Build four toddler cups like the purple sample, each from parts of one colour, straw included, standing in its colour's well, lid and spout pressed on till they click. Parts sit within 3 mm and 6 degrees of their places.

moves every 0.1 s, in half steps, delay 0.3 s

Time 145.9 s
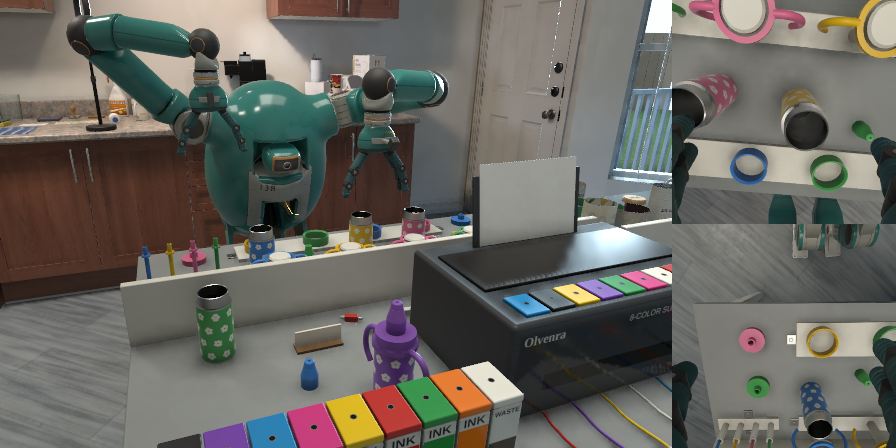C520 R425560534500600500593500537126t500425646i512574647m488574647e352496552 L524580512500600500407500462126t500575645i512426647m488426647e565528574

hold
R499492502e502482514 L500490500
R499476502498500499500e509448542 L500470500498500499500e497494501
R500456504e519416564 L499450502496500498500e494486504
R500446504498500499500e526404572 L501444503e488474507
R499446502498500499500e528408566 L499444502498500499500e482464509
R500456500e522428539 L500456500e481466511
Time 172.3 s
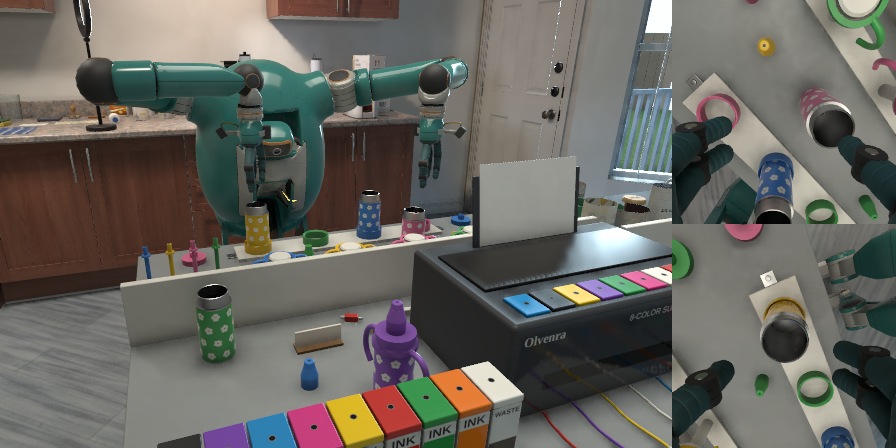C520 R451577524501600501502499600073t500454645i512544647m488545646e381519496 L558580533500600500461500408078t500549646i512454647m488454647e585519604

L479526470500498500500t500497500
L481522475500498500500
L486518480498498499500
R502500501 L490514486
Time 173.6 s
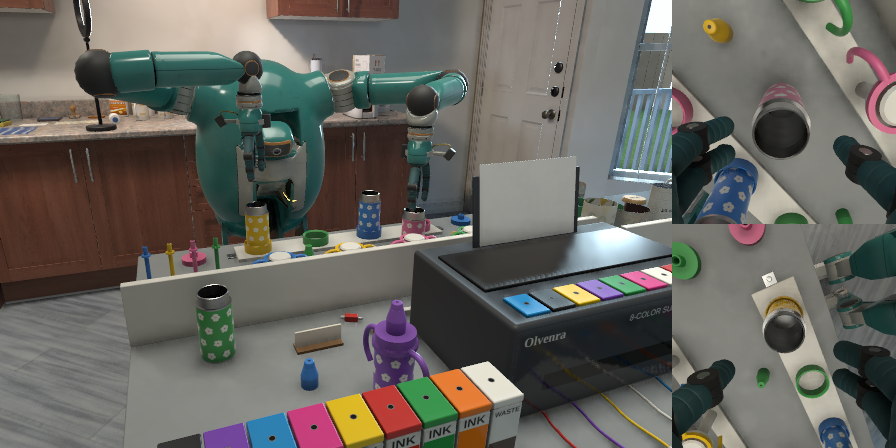C520 R451572524501600501502499600073t500454646i512545647m488545646e381515496 L550590521500600500464500407074t500546646i512455647m488455647e583527589

L499546502
L500536500e499510496
L500520500
L500506500
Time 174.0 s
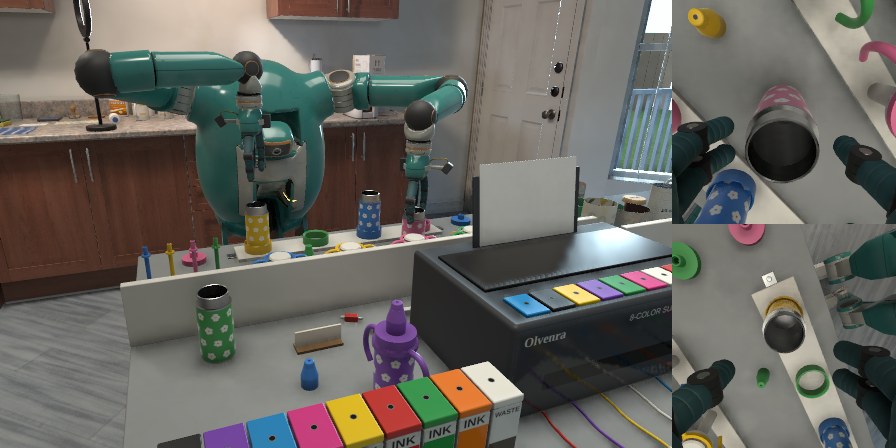C520 R451572524501600501502499600073t500454646i512545647m488545646e381515496 L549599522500600500464500407074t500546646i512455647m488455647e583532588

hold
hold
Lt500496500i500504500m500504500
Lt500495500i500505500m500505500
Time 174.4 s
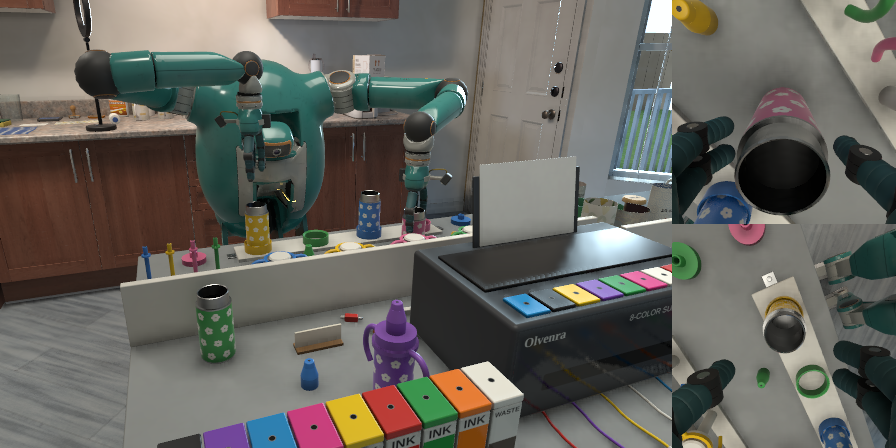C520 R451572524501600501502499600073t500454646i512545647m488545646e381516496 L549605522500600500464500407074t500546646i512455647m488455647e583533588

hold
Lt500495500i500505500m500505500
Lt500495500i500505500m500505500
Lt500495500i500505500m500505500
Lt500495500i500505500m500505500
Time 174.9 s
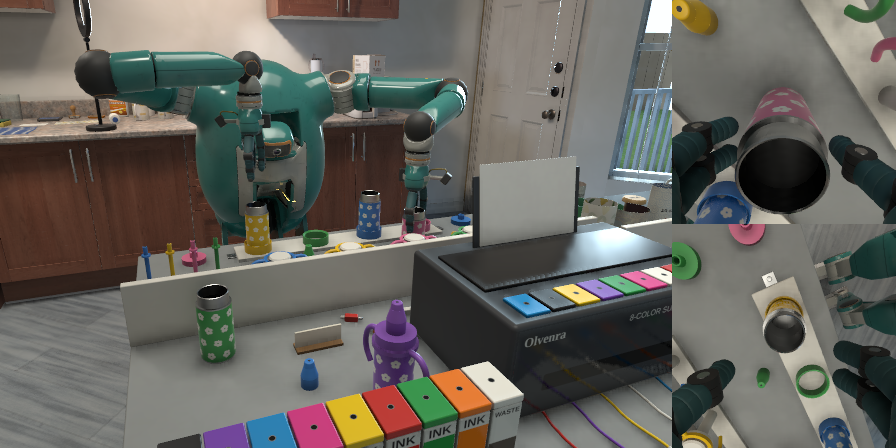C520 R451572524501600501502499600073t500454646i512545647m488545646e381516496 L549604522500600500464500407066t500542646i512459647m488459647e583533588

Lt500495500i500505500m500505500
Lt500495500i500505500m500505500
Lt500499500i500501500m500501500
Lt500490498i500508499m500508499
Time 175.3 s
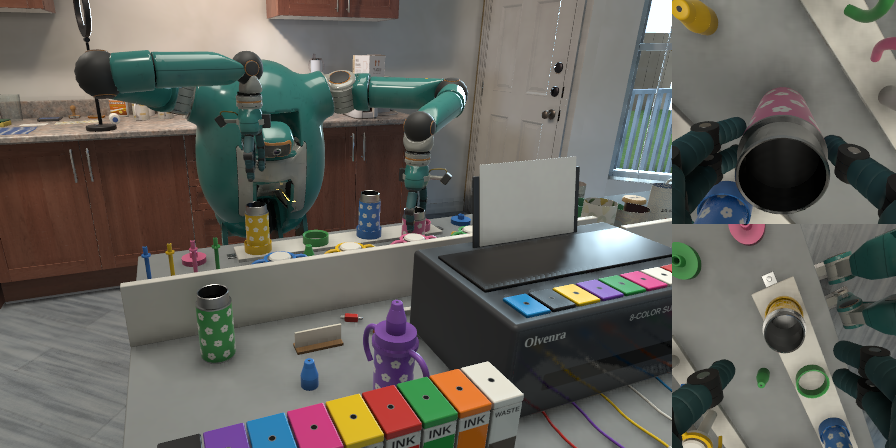C520 R451572524501600501502499600073t500454646i512545647m488545646e381516496 L549604522500600500464500407053t500536646i512465647m488465647e583533588

Lt500479494i500516496m500515496
Lt500471490i500522494m500522494
Lt500473491
Lt500472491i500522495m500522495
Li500522494m500522494
hold
L501496503
L504480514
L508462532
L517458563
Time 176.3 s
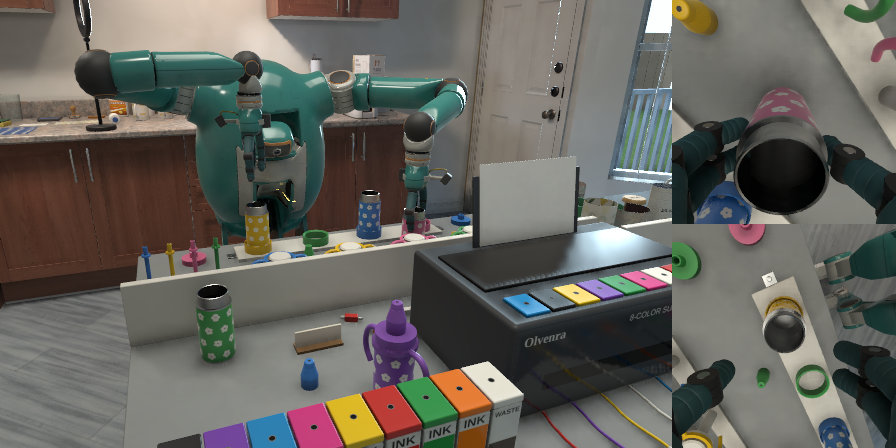C520 R451572524501600501502499600073t500454646i512545647m488545646e381516496 L549604522500600500464500407049t500533645i512467646m488467646e583533588

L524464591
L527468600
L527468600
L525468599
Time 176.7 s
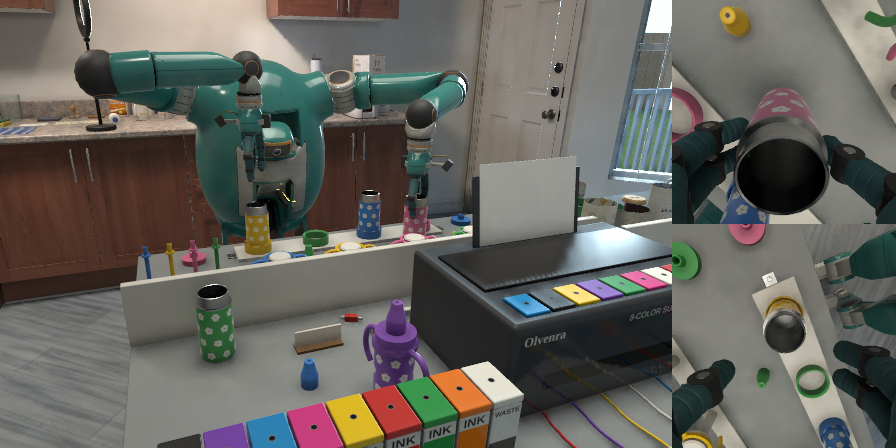C520 R451572524501600501502499600073t500454646i512545647m488545646e381516496 L552597532500600500464500407049t500533645i512467646m488467646e585528596

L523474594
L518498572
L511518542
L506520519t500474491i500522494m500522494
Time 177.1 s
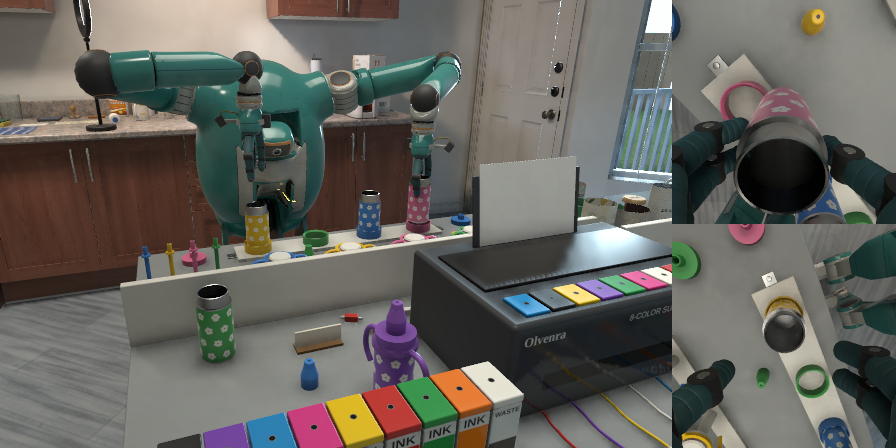C520 R451572524501600501502499600073t500454646i512545647m488545646e381516496 L558590554500600499464499407049t500533645i512467646m488467646e585516619

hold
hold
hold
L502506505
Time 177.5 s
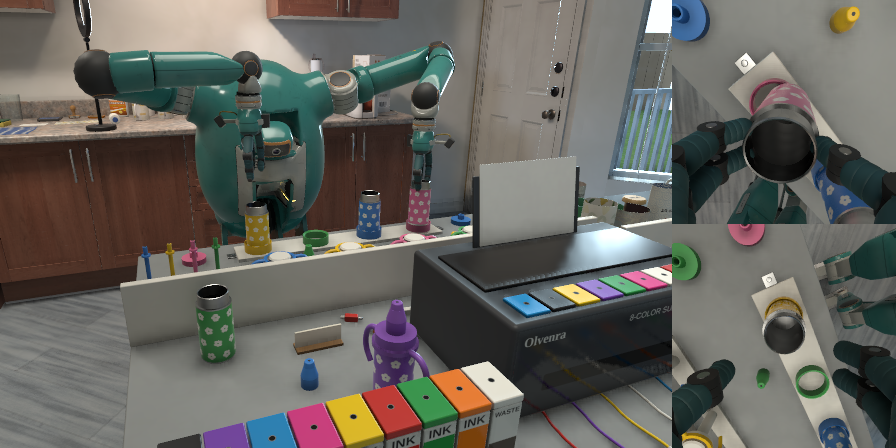C520 R451572524501600501502499600073t500454646i512545647m488545646e381516496 L560590561500600498464498407042t500528643i512469646m488470646e581509630

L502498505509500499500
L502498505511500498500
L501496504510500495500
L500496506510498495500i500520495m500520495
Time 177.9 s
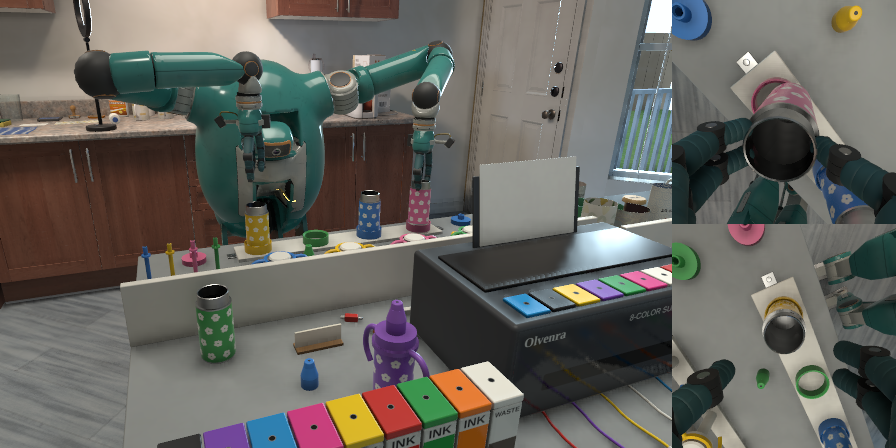C520 R451572524501600502502498600073t500454646i512545647m488545646e381516496 L560590562499600499464499407041t500528643i512469646m488470646e581508631

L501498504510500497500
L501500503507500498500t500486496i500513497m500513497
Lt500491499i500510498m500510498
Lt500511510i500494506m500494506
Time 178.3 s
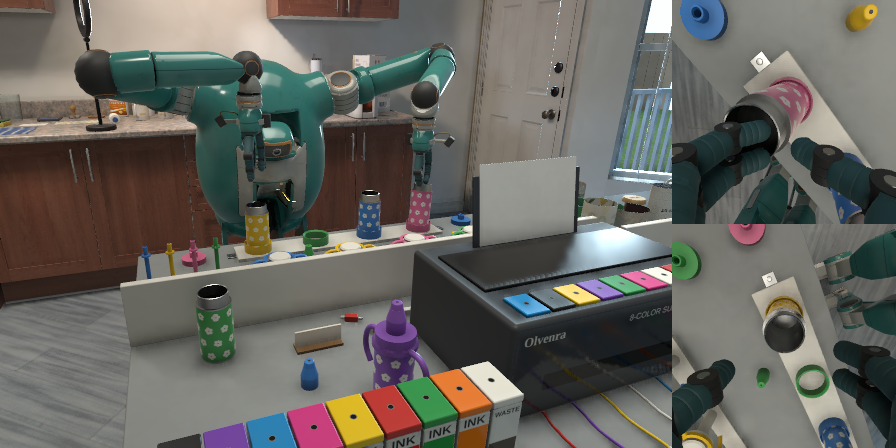C520 R451572524501600501502499600073t500454646i512545647m488545646e381516496 L560590563502600505464505407014t500514639i512482643m488482643e582510628

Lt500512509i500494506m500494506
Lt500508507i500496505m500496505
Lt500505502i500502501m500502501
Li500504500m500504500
